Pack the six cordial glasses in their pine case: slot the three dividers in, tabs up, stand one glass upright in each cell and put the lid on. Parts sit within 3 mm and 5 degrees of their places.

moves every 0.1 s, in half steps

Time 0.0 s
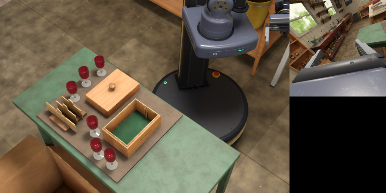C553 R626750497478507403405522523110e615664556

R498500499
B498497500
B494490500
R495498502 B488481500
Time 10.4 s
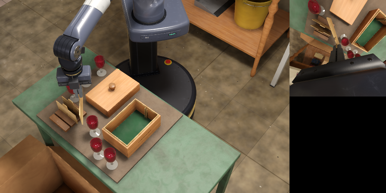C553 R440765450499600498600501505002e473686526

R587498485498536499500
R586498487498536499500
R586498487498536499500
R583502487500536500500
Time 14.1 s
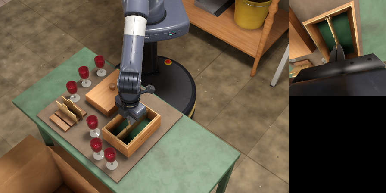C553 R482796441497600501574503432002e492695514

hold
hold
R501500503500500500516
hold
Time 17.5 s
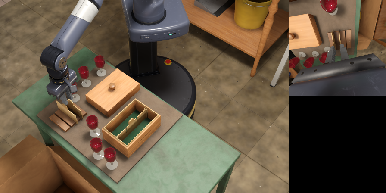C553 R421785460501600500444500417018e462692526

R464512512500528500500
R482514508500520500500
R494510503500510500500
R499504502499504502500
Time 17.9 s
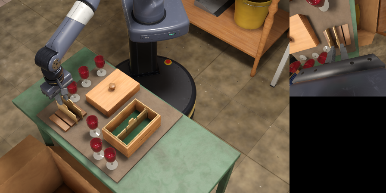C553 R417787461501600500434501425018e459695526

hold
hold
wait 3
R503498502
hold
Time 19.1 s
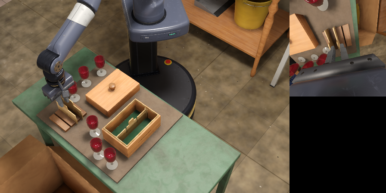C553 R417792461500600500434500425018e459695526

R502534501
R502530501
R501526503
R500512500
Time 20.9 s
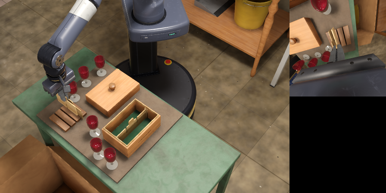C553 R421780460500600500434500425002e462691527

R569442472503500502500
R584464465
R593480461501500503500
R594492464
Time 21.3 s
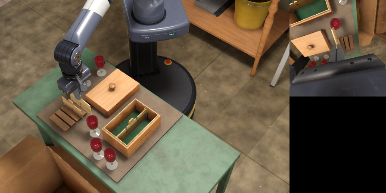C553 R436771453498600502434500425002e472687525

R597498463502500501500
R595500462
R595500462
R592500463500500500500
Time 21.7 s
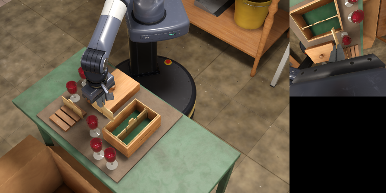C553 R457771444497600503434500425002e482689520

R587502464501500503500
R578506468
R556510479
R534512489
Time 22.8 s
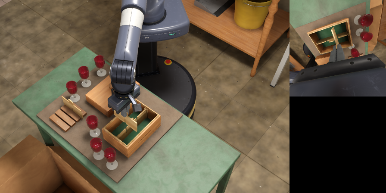C553 R478774435496600503434500425002e491693515

hold
hold
hold
R500510500502500501500
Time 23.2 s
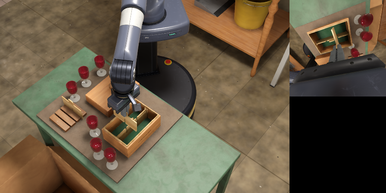C553 R478774435496600503434500425002e491693515

R500522500
R499522502
R499514502
R502510501
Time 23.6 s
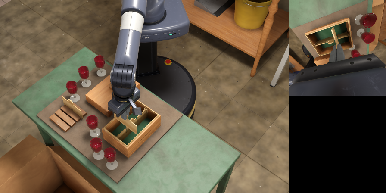C553 R478778435496600504434500425002e491695514

R503510499
R500512500498500496500
R498514503496500495500
R494520506494500494500
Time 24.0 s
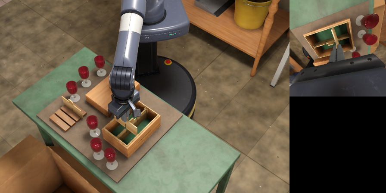C553 R478782435498600502434500425002e490696514

R496528507495500493500
R498536503
R499544502
R499544502
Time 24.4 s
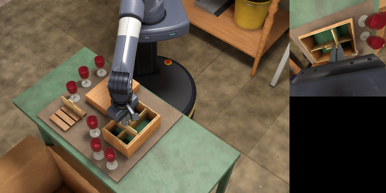C553 R477789436501600501434501425002e489697513

R501538503
R499526502
R499518502
R499510502
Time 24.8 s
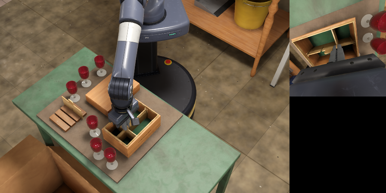C553 R477796436501600501434501425002e488700511

hold
hold
R501498503500500500510
R501498503500500500508
hold
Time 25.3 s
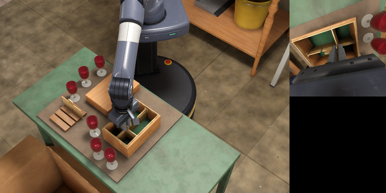C553 R478796436501600501434501425011e489700511

hold
hold
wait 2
R499478502
R498454503
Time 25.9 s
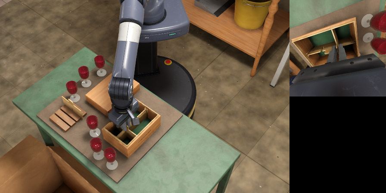C553 R478796436501600501434501425010e489700511

R493426505
R482414511500500500508
R461418524
R438432536
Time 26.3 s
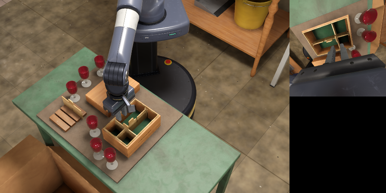C553 R473778438500600500434501425018e487692517

R419458546
R411482551500500500500
R408494553
R408496553
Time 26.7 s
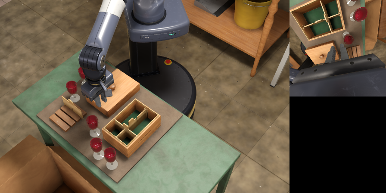C553 R457772447501600500434501425018e479685525

R408498553
R405500554
R408510553
R413522552499500502500
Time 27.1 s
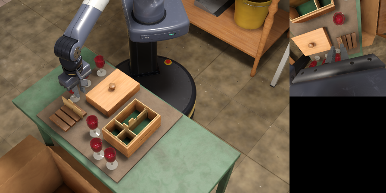C553 R436773459501600500434501425018e470684530

R431544541
R449560529
R472558516
R491542508
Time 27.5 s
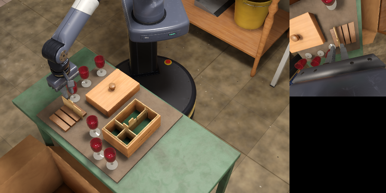C553 R422785467500600500434500425018e463687530

R499520502
hold
hold
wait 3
R503498502
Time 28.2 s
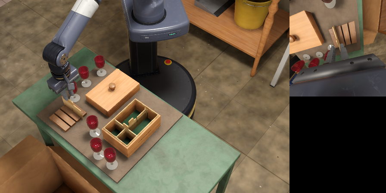C553 R421787467500600500434500425018e462688530

hold
R502498501
hold
hold
R502514501
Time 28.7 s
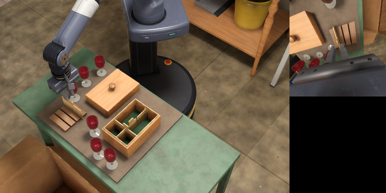C553 R422788467500600500434500425018e462688530

R502530501
R502536501
R502534501
R501532503
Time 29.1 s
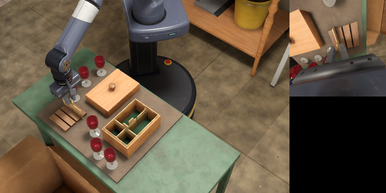C553 R422796467500600500434500425018e461691528

R499524502
R499514502
hold
R502498501
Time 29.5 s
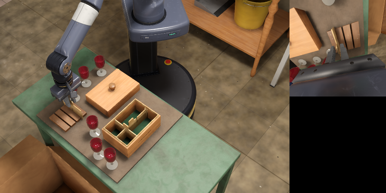C553 R422798467500600500434500425018e460693527

R502498501500500500482
hold
hold
hold
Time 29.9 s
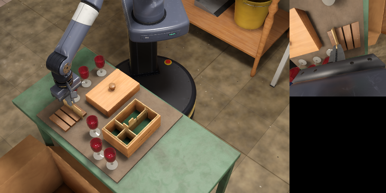C553 R422798467500600500434500425003e460693526

hold
hold
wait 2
R501476503
R502452501
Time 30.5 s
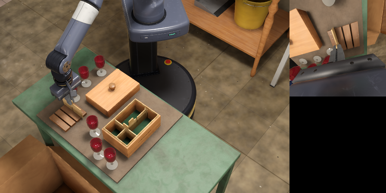C553 R422797467500600500434500425002e461692527

R507426499
R518412496502500501500
R539410492502500504500
R559420485
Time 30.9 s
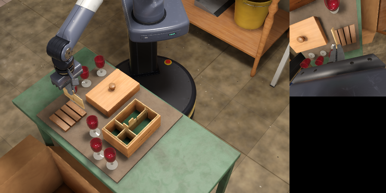C553 R428777465498600501434499425002e466684531

R579444478502500501500
R591466473502500501500
R599484471502500501500
R601494472502500501500
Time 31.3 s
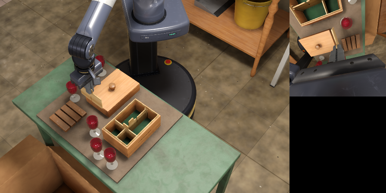C553 R448771459497600502434500425002e477680531

R601498472502500501500
R601500472
R600500469502500501500
R599500471
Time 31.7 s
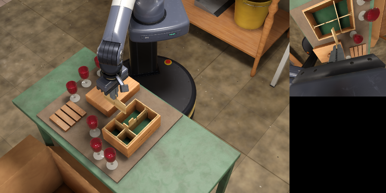C553 R471771452496600504434500425002e487680527

R594504473
R583506476500500500500
R561510482
R539514492500500500500
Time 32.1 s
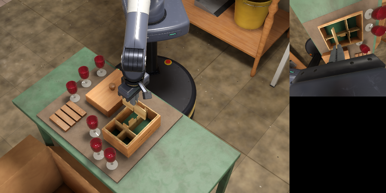C553 R487773447495600504434500425002e495683523

R515508497
hold
R499498502
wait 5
R498498503
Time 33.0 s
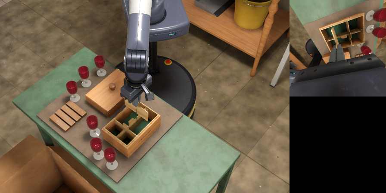C553 R488774446496600504434500425002e496683523

hold
hold
hold
R500510500499500502500
R500522500501502503500
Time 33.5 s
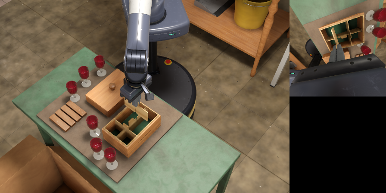C553 R488774446495600504434499425002e496683523

R499522502
R499514502
R500510500
R503510499498500499500
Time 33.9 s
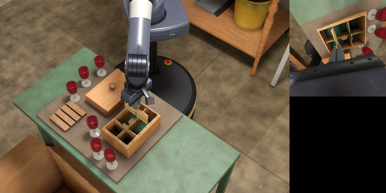C553 R488778446494600504433500426002e496685521

R502512501497500498500
R497514505496500495500
R494520506494500494500
R495528504494500494500
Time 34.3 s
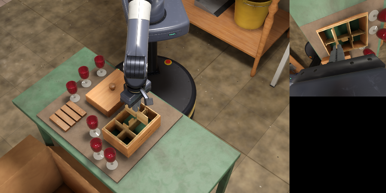C553 R488782446497600502433499426002e495685521

R498538503
R498544503
R499542502
R499536502
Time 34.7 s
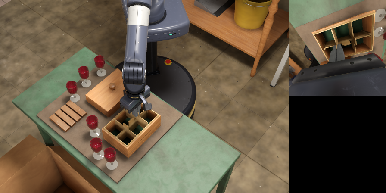C553 R487792447499600500433499426002e494688519

R499528502
R499518502
R499508502
hold
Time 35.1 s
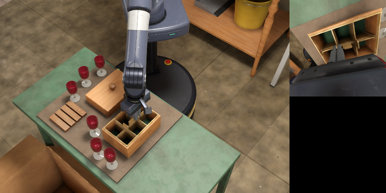C553 R487796447499600500433499426002e494690517

hold
R499500502500500500510
R499500502500500500508
hold
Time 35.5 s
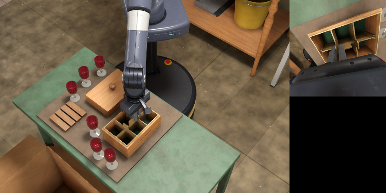C553 R487796447499600500433499426010e494690517

R501498503
hold
hold
hold
hold
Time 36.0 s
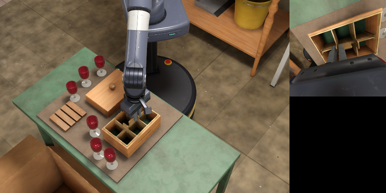C553 R487796447499600500433499426010e494690517

R499480502
R499458502498500499500
R498438503493508496500
R497430510487516495540
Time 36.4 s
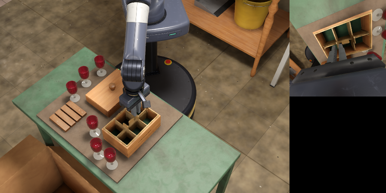C553 R487787447500600496430498429010e494686521

R489436524481522494540
R478450543479524493540
R466470564479526493536
R458488578479526493500
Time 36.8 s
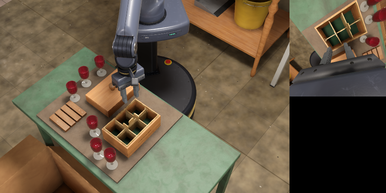C553 R482778458503598480418492444045e492673535

R457496584479524493500
R456498585479524493500
R456498585479526493500
R454498584479526493500
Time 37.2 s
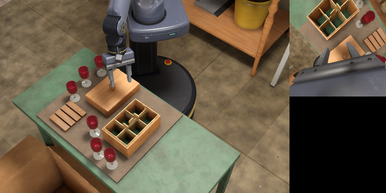C553 R473777474504594465409489460058e489663552

R455496583481524494500
R455498583481524494500
R456498585479526493500
R454496584479526493500
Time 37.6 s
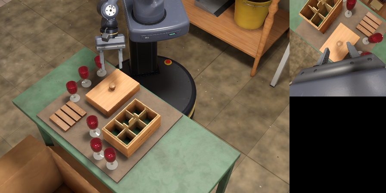C553 R462777495500586449402490483058e488658566

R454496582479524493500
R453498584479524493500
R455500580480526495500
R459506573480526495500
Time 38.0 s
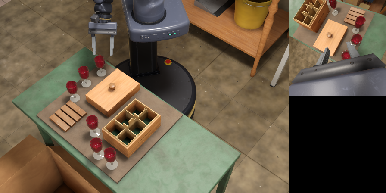C553 R452776513493577436400494503058e487657576

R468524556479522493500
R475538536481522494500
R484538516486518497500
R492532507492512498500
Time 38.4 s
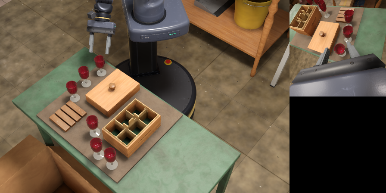C553 R447783520487569429401499517058e473660573

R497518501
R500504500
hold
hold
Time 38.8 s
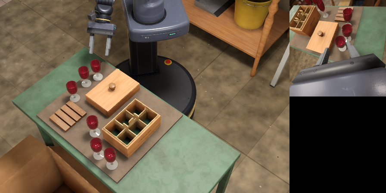C553 R447785520486568428402500519058e469662571

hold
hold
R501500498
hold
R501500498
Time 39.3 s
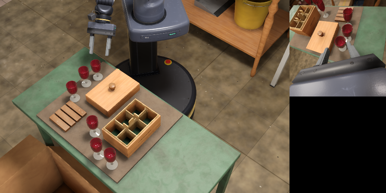C553 R447785520486568428402500519058e470662571

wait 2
R500500500
R495500493500502500500
R489500480500506500500
R486502472500508500500
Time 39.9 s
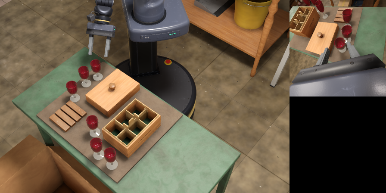C553 R446785519485568429402500521058e470662569

R484502472499508502500
R488500481499506502500
R496498491
hold
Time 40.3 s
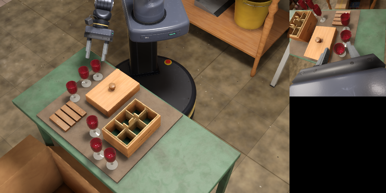C553 R444786514481568429403500525058e470663566

hold
hold
R498512496
R498522492
R497526489
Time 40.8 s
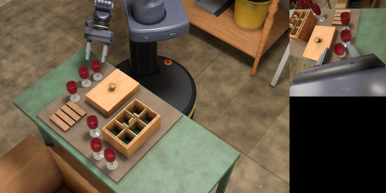C553 R443788513481568429403499526058e467665564

R498526492
R498522495
R498518495
R499510497
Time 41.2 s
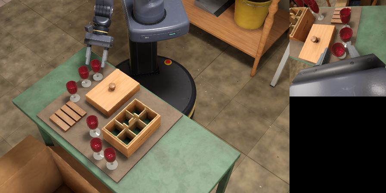C553 R443793511481568429403500525058e462669559

hold
hold
R500500500501500498460
R500500500501500498460
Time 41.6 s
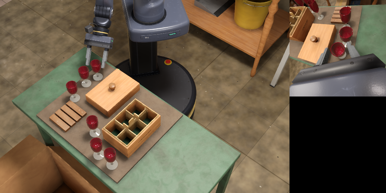C553 R443794511481568429403500525058e461669559

R500498500500500500460
hold
hold
hold
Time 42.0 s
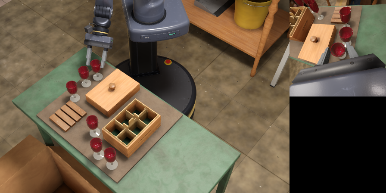C553 R443794511481568429403500525049e461669559

R500500500500500500460
R500500500500500500460
R500500500500500500490
R502500501500500500490
R502500501500500500490
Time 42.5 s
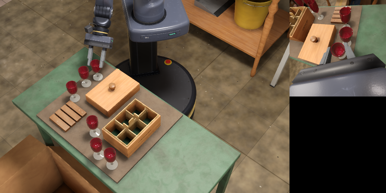C553 R443793511481568429403500525042e461669559

hold
R500500500
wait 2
R500482500500498500500
R503460499500494500500
R508436493498486499500
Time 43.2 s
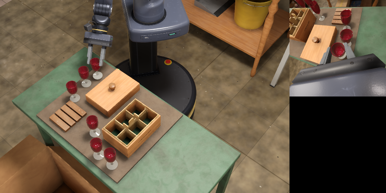C553 R443789511483568429403500523042e465666562

R515422486498476499500
R525422475500470500500
R538424462502466501500
R550440448500464500500
